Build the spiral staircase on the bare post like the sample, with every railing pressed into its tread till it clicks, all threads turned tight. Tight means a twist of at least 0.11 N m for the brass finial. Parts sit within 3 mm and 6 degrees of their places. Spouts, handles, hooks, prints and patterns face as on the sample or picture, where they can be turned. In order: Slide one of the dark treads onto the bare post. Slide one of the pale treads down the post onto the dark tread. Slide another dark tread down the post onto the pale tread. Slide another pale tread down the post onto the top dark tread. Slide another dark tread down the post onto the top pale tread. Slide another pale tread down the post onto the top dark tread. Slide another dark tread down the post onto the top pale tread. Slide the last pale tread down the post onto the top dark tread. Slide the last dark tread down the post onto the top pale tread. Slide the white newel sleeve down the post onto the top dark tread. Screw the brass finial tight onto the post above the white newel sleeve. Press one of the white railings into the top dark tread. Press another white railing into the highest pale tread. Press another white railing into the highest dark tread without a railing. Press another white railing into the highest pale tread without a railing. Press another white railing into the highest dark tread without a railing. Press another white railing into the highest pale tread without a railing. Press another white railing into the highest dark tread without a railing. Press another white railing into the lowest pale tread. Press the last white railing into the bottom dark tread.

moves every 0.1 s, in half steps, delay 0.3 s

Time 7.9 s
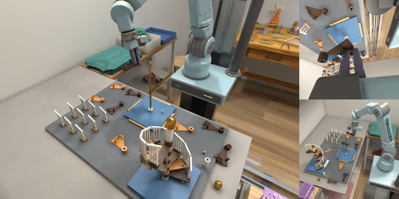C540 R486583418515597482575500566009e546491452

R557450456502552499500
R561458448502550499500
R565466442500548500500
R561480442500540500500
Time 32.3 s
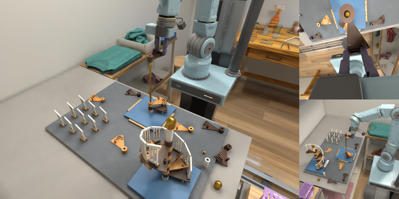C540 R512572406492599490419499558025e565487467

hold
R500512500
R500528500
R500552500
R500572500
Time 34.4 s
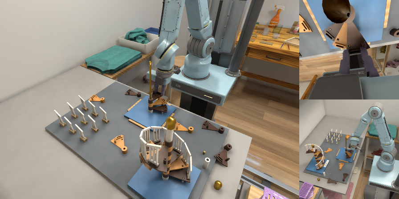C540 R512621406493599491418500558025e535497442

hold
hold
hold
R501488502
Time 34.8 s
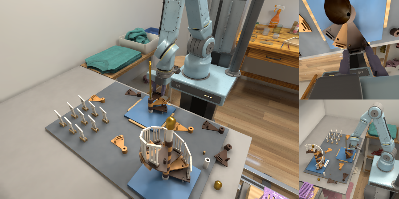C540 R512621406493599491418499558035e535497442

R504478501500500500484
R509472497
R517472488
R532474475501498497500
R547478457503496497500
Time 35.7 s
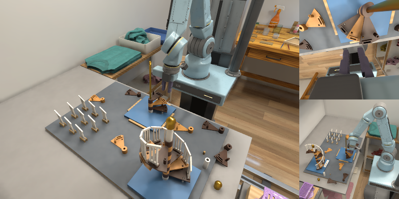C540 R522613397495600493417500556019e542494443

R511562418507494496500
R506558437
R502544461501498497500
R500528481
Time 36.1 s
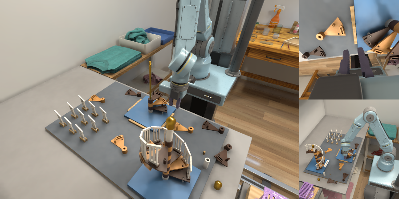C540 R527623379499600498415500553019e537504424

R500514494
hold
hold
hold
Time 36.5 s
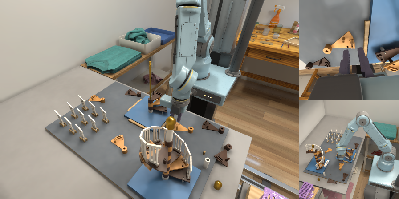C540 R527631373500600499415501552019e535510416

R498508501
R498516501
R498526501
R501530502
R498526501
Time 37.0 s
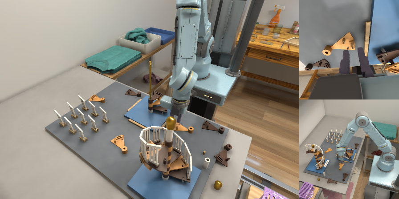C540 R527632373500600499414501552019e534511415

R496518501
R498508501
hold
hold
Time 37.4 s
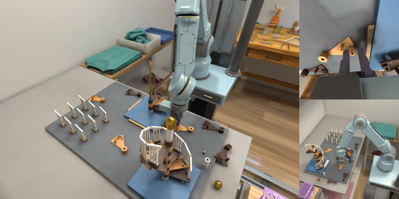C540 R526638373500600499415501552019e533514411

R500500500500500500481
hold
hold
hold
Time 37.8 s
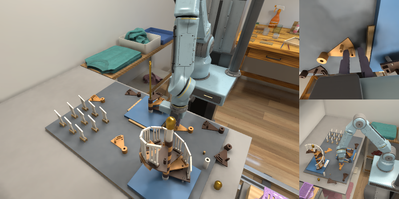C540 R527638373500600499415501552016e533514411

hold
hold
R500488500
R499472503501502502500
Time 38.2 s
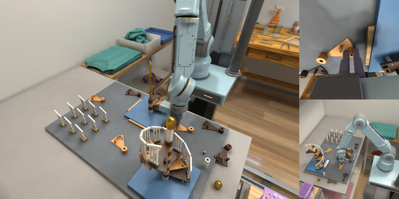C540 R527638373500600499415501552009e533514411

R496448514500508500500
R493430523500516500500
R490414535500526500500
R491404543500534500500
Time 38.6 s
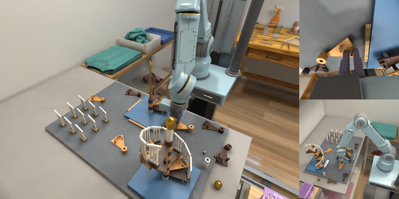C540 R526632374500600499416500554009e535510416

R490402547500538500500
R492404547502538499500
R492406545502538499500
R490406546500538500500
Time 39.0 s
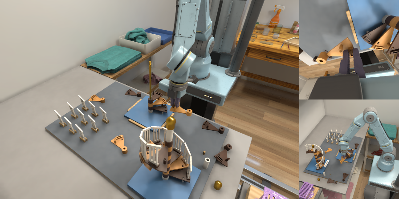C540 R524612383499600499431500572009e542498433

R486404547500540500500
R482408546500540500500
R475412544500540500500
R466414545499540498500
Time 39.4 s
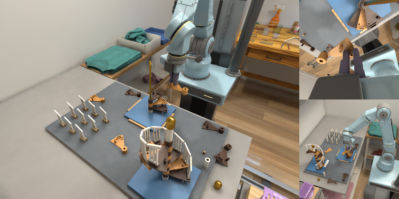C540 R522591394499600499455500589009e553490451

R456422544500542500500
R445434544502542499500
R436454536502538499500
R435478528500530500500
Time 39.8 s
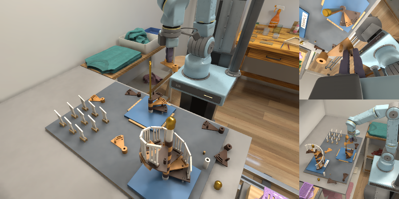C540 R515572403499600499484501599009e561487463

R451498516500520500500
R469506508500512500500
R486506503
hold
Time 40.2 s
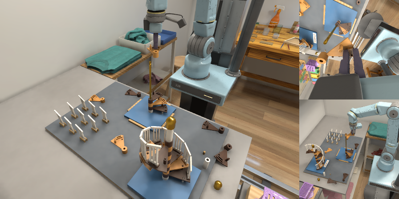C540 R502566410499600500508500600009e559487463

hold
R500500500
R500502500
R500512500
R501524497498500501500
R501526497
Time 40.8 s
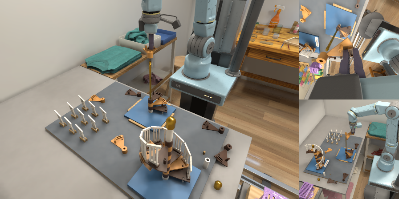C540 R500567410499600500510500600009e558487462

R500522500
R501512502
R500504500
R500500500
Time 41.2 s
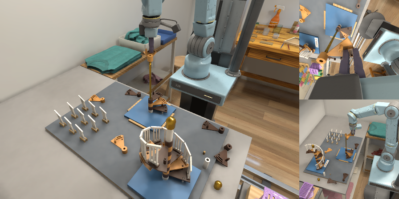C540 R500571410499600499510501600009e556488461

hold
R500502500
R500514500
R500532500
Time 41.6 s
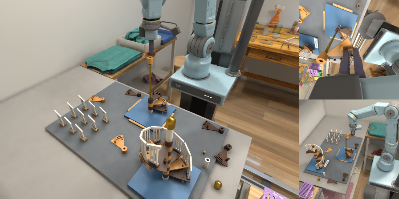C540 R500573410499600499510501600009e556488461

R500558500
R500582500
R500596500
R500600500
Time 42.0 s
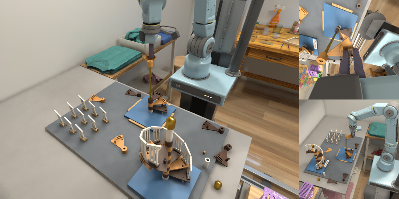C540 R500580410499600499510501600009e554488459

R500600500
R500596500e441526456
R500578500e448524465
R500556500e463520472
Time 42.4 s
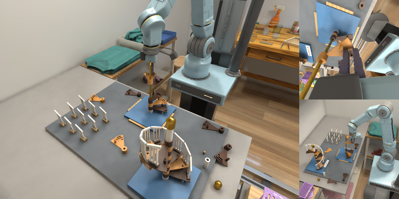C540 R500601410499600499509501600009e544492449

R500536500e479514480
R500522500e487510487
Re494504494
hold
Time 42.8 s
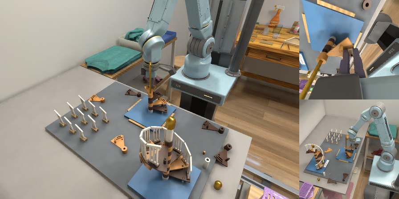C540 R500615410499600499509501600009e535496443

hold
hold
R500500500500500500510
hold
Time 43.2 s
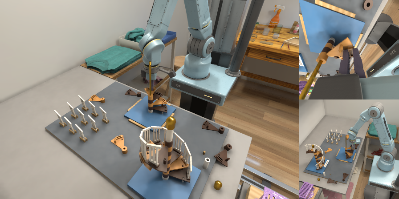C540 R500616410499600499509501600009e534497442

hold
hold
hold
hold
R500490500
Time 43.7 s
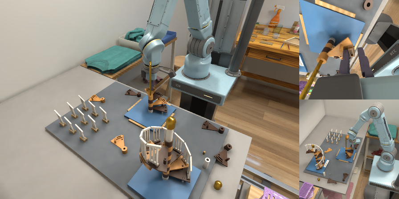C540 R500616410499600499509501600019e534497442

R502478499
R508474499500498500500
R518478503502494499500
R539482502502486499500
R562486496500476500500
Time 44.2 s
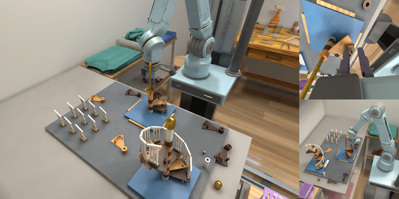C540 R501612410499600499509501600019e537495444

R580494486500468500500
R588504473500462500500
R588514460500460500500
R585520451500460500500
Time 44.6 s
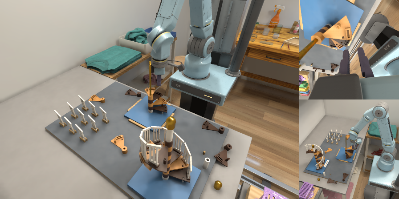C540 R513609409499600499492501600019e544492447

R580526444499460498500
R575530439499460498500
R572534436500462500500
R571536434500462500500
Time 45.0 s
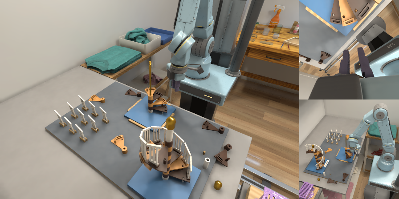C540 R532613399500600499463501593019e548493440

R571540434500464500500
R567542436500466500500
R561542444500470500500
R551536456499476498500
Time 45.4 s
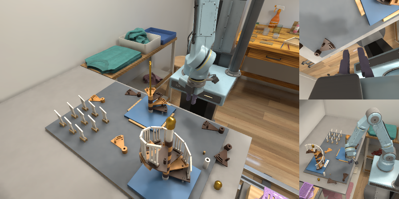C540 R548621385500600499438501579019e551499425

R535528472499484498500
R520520485500490500500
R508510493
hold
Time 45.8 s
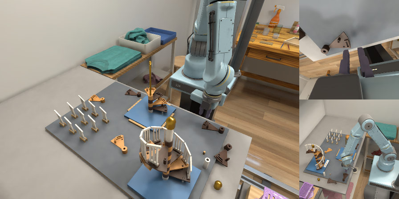C540 R559629375501600499425501566019e554506413

hold
hold
R500508500
R500516500
R498524501
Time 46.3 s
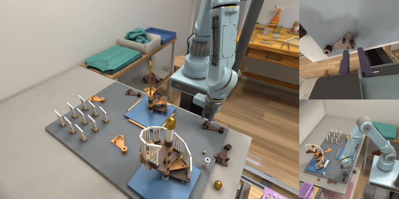C540 R560631374501600499424501564019e555507412

R499530503
R499526503
R499518503
hold
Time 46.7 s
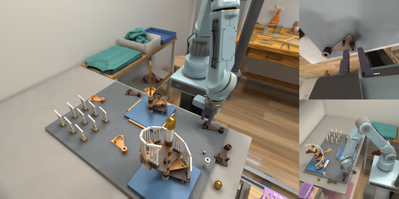C540 R560635374501600499424501564019e555510408

hold
hold
R499500498500500500481
hold
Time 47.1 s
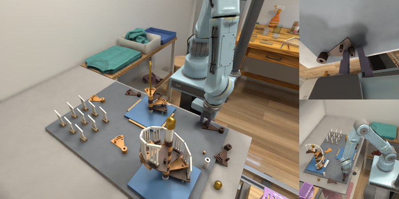C540 R560638374501600499424501565019e556511406

hold
hold
hold
hold
